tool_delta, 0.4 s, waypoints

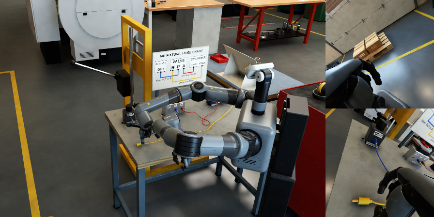R -82 1037 1525, -4 100 -2, 10 3 99, 12, tips 17 26 108, 26 66 109, 6 44 75, -13 40 67. L 113 971 1216, -3 100 0, -66 -2 75, 13, tips 17 -26 108, 26 -67 109, 6 -43 75, -13 -40 67. Base. Camera 1070, 1 48 88, 100 -3 0

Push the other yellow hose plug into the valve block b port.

R503502512500500495501t500500500i500500500m500500499r500501500 L500500500500500500501t500500500i501500500m500499499r500499500 B500500500
